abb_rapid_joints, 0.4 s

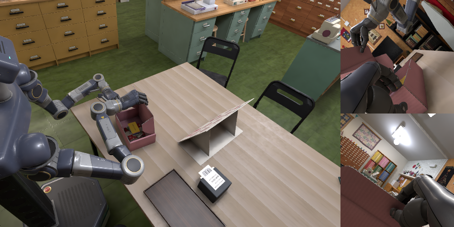R joints 20 73 -85 112 -12 -89 78, 553 -9 274, 77 3 -64, 63 3 77, 0, tips 15 39 123, 19 52 125, 4 52 125, -13 51 122, -28 54 110. L joints 48 30 -34 77 96 -100 -88, 461 166 77, 17 -64 -75, 2 76 -65, 30, tips 15 -24 124, 21 -69 125, 4 -68 125, -12 -70 122, -28 -72 109. Torso joints 466. Base. Camera 197 -702 992, 43 55 -71, 85 -52 11
T_ROB_R: MoveAbsJ [19.8,72.7,-84.6,112.4,-11.5,-88.6,78.1], vmax, fine, tool0;
T_ROB_R: g_MoveTo 0.0;
T_ROB_R: Set_thumb [15.0,39.3,123.4];
T_ROB_R: Set_index [18.8,52.2,124.9];
T_ROB_R: Set_middle [4.2,51.8,124.5];
T_ROB_R: Set_ring [-13.0,51.0,122.2];
T_ROB_R: Set_little [-28.1,54.4,110.1];
T_ROB_L: MoveAbsJ [48.3,29.9,-33.5,77.3,96.3,-100.0,-87.6], vmax, fine, tool0;
T_ROB_L: g_MoveTo 29.5;
T_ROB_L: Set_thumb [14.8,-24.3,124.2];
T_ROB_L: Set_index [21.0,-69.2,125.0];
T_ROB_L: Set_middle [4.1,-68.5,124.5];
T_ROB_L: Set_ring [-12.4,-69.9,121.7];
T_ROB_L: Set_little [-27.5,-71.8,109.2];
Set_torso [465.6];
Set_base [0.0,0.0,0.0];

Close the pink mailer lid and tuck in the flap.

T_ROB_R: MoveAbsJ [21.7,65.9,-100.7,109.8,-40.5,-89.4,91.4], vmax, fine, tool0;
T_ROB_R: Set_thumb [17.9,66.7,110.3];
T_ROB_R: Set_index [19.6,37.0,117.9];
T_ROB_R: Set_middle [4.9,46.2,121.8];
T_ROB_R: Set_ring [-11.7,44.9,119.3];
T_ROB_R: Set_little [-26.3,49.4,108.6];
T_ROB_L: MoveAbsJ [48.1,30.0,-33.8,76.8,95.5,-99.9,-87.8], vmax, fine, tool0;
T_ROB_L: g_MoveTo 25.7;
T_ROB_L: Set_thumb [15.2,-24.7,124.1];
T_ROB_L: Set_index [20.9,-66.9,124.4];
T_ROB_L: Set_middle [4.1,-63.5,124.5];
T_ROB_L: Set_ring [-12.3,-69.3,121.6];
T_ROB_L: Set_little [-27.6,-71.9,109.2];
Set_base [0.1,-0.1,0.0];
